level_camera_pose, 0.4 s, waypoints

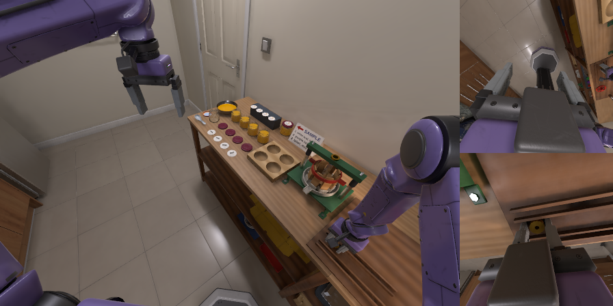R 393 683 196, 0 100 0, 56 0 -83, 36. L -178 226 385, 0 100 0, 99 0 -11, 94. Base. Camera 708, 0 71 70, 100 0 0
R598671299500600500556500417036 L455557346500600500599500489094 B500500500

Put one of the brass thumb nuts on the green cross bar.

R598671299500600500556500417000
